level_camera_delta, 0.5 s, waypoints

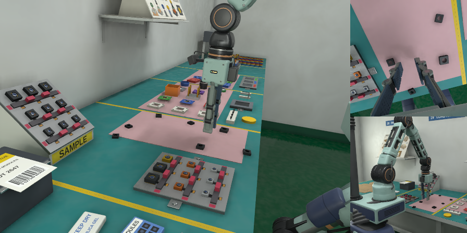R 122 272 710, -1 100 -1, 37 1 93, 34. Base. Camera 330, 3 34 94, 100 -8 0

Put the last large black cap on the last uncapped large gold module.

R559513582501504499500 B500500500
